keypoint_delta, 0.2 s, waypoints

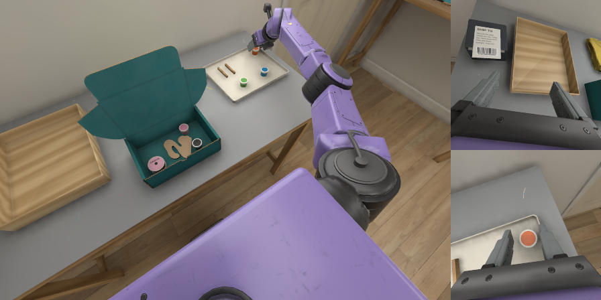R 137 513 816, -28 77 57, 90 0 43, 49. L -565 377 33, -22 68 70, 88 -16 44, 94. Base. Camera 554, 0 88 47, 100 0 0

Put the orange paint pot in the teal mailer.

R499501500517500509485500493 L500500500 B500500500
